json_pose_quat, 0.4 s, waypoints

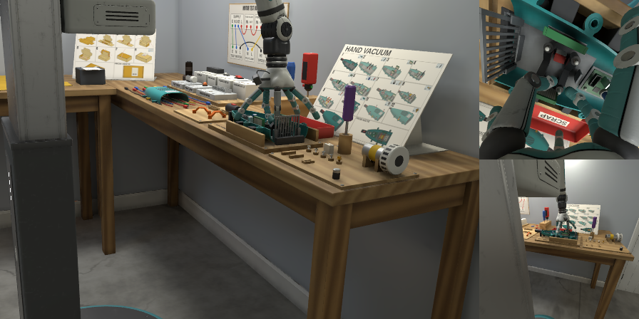R 547 -42 906, 0 -10 -99, 49 87 -9, 87, tips 0 -18 147, 112 -37 129, 11 15 147, -69 95 130, -110 -36 130. Base. Camera -221 -1229 1179, 46 84 -27, 88 -47 4
{"arm": {"position": [0.547, -0.042, 0.906], "rotation": [0.013, 0.252, 0.966, -0.049], "gripper": 0.087, "thumb": [0.000, -0.018, 0.147], "index": [0.112, -0.037, 0.129], "middle": [0.011, 0.015, 0.147], "ring": [-0.069, 0.095, 0.130], "little": [-0.110, -0.036, 0.130]}, "base": [0.000, 0.000, 0.000]}

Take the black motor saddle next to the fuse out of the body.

{"arm": {"gripper": 0.080, "thumb": [0.000, -0.012, 0.147], "index": [0.111, -0.037, 0.130], "middle": [0.008, 0.011, 0.147], "ring": [-0.069, 0.095, 0.129], "little": [-0.111, -0.037, 0.129]}}
